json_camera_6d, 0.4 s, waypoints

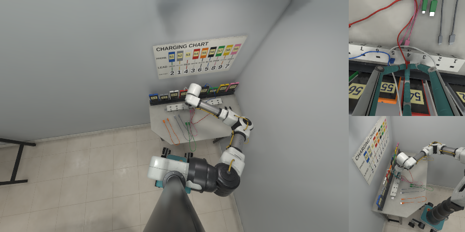R 127 -118 1120, 0 15 99, -97 -24 4, 0, tips 0 -6 200, 5 4 200, -2 3 200. Base. Camera 1080, 0 -36 -93
{"arm": {"position": [0.127, -0.118, 1.120], "rotation": [-0.241, 0.959, -0.150, -0.970, -0.239, 0.037], "gripper": 0.000, "thumb": [0.000, -0.006, 0.200], "index": [0.005, 0.004, 0.200], "middle": [-0.002, 0.003, 0.200]}, "base": [0.000, 0.000, 0.000]}

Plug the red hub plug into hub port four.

{"arm": {"position": [0.128, -0.116, 1.124], "rotation": [-0.256, 0.954, -0.156, -0.967, -0.253, 0.041], "gripper": 0.028, "thumb": [0.000, 0.015, 0.192], "index": [-0.020, -0.011, 0.188], "middle": [0.019, -0.011, 0.189]}, "base": [0.000, 0.000, 0.000]}
